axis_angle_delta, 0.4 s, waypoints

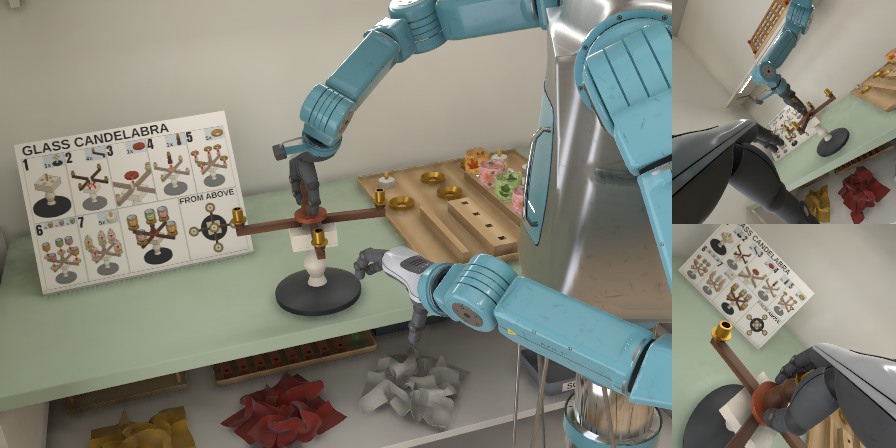R 509 -184 187, 1 -1 -100, 51 -86 1, 35, tips 15 21 124, 24 72 125, 7 72 125. L 325 114 174, 39 -37 -84, -62 57 -54, 96, tips 15 12 123, 21 -106 124, 4 -106 125. Base. Camera 171 1050 763, 21 -87 -44, -98 -19 -8

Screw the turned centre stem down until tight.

right position: -0.1 0.1 -0.1; rotation: 0.00 0.01 1.00 51.3; gripper: 3.3; thumb: 0.0 0.2 0.0; index: 0.0 -0.2 0.0; middle: 0.0 -0.2 0.0
left position: 0.0 0.0 0.0; rotation: 0.93 0.37 0.06 0.1
